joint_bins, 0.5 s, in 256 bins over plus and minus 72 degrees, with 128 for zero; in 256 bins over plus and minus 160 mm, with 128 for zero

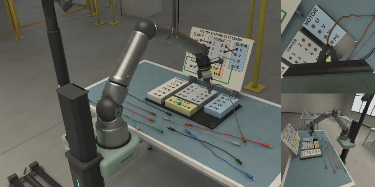R joints -6 38 -20 91 7 43 31, 635 -115 996, 15 -16 -98, -71 -71 0, 12. Torso joints 565. Base. Camera -710 -1002 1888, 60 63 -49, 70 -71 -7

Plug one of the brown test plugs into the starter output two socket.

110 130 123 135 115 96 130 0 128 128 128 128
